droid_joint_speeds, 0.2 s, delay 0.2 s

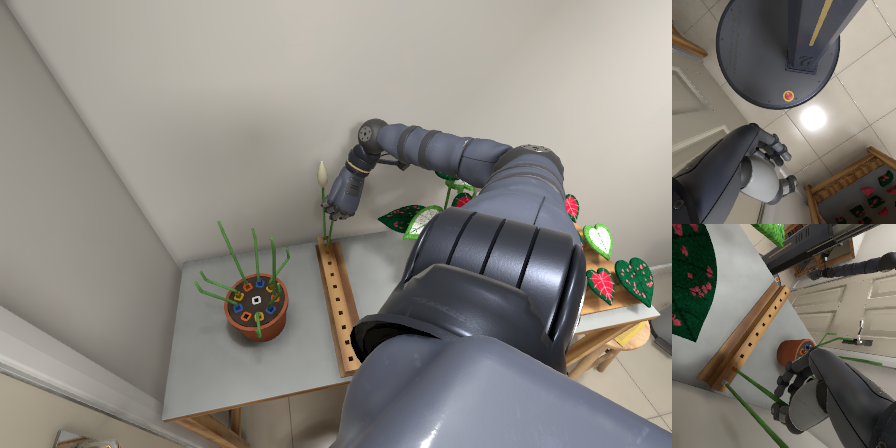R joints -13 71 3 81 105 -72 -153, 419 -534 1041, 60 -2 -80, -45 82 -36, 0, tips 13 25 123, 21 43 117, 5 35 96, -9 33 67, -20 34 63. L joints -7 9 -95 12 35 -14 17, -96 308 594, -61 52 -59, -40 44 80, 21, tips 15 -29 124, 21 -64 125, 4 -65 125, -12 -65 122, -28 -67 109. Torso joints 927. Base. Head -56 49. Camera 94 -65 1636, 37 -55 -75, -83 -56 0

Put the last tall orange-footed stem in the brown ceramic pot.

[0.00, 0.00, 0.00, 0.00, 0.00, 0.00, 0.00, 0.89, -0.003, -0.020, -0.001, 0.000, 0.000, 0.000, 0.000, 0.000, 0.000, 0.000, 0.000, 0.000, 0.000, 0.000, 0.000, 0.00, 0.00, 0.00, 0.00, 0.00, 0.00, 0.00, 0.78, 0.000, 0.000, 0.000, 0.000, 0.000, 0.000, 0.000, 0.000, 0.000, 0.000, 0.000, 0.000, 0.000, 0.000, 0.000, 0.000, 0.000, 0.000, 0.00, 0.00, 0.00]
